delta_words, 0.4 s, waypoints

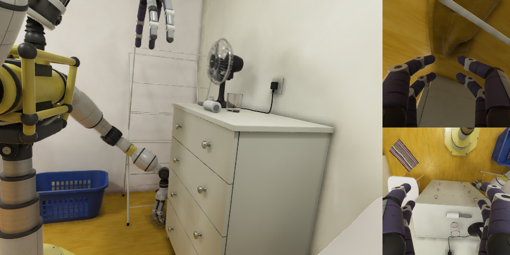R -163 -161 969, 0 100 0, -42 0 91, 202, tips 29 -117 235, 29 116 235, -29 116 235, -29 -116 235. L -103 988 1647, 13 98 -16, 72 2 70, 64, tips 29 45 235, 29 -45 235, -29 -45 235, -29 45 235. Camera 1067, 1 17 98, 100 -8 0

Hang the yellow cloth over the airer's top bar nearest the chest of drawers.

R right 0 tipaway 0i500500500m500500500r500500500 L right 3 down 46 away 2 tipaway 1 tipright 1t500500500i500500500m500500500r500500500
